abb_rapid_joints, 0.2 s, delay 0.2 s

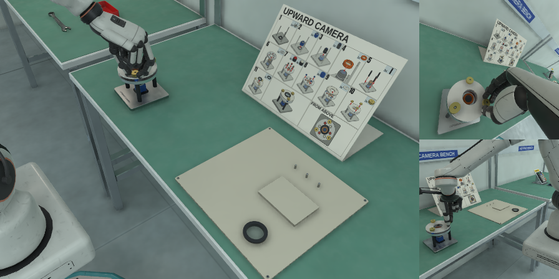R joints -45 23 100 -64 74 91, 555 310 122, 1 0 -100, 73 -69 1, 15, tips 21 48 176, 34 85 178, 8 85 177, -14 61 79, -31 59 72. Torso joints 503. Camera 101 -565 720, 48 56 -68, 76 -65 0
MoveAbsJ [-45.3,23.1,100.4,-63.7,73.9,91.0], vmax, fine, tool0;
g_MoveTo 15.4;
Set_thumb [21.3,48.2,176.2];
Set_index [34.0,85.2,178.3];
Set_middle [8.2,84.5,177.5];
Set_ring [-14.2,60.9,79.4];
Set_little [-31.1,59.3,72.1];
Set_torso [502.8];

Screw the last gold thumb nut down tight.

MoveAbsJ [-43.0,40.2,73.3,-64.1,115.0,100.8], vmax, fine, tool0;
g_MoveTo 0.3;
Set_thumb [22.5,60.5,173.2];
Set_index [32.4,77.5,175.9];
Set_middle [8.6,79.9,175.4];
Set_ring [-14.6,60.6,79.4];
Set_little [-30.3,58.9,72.6];
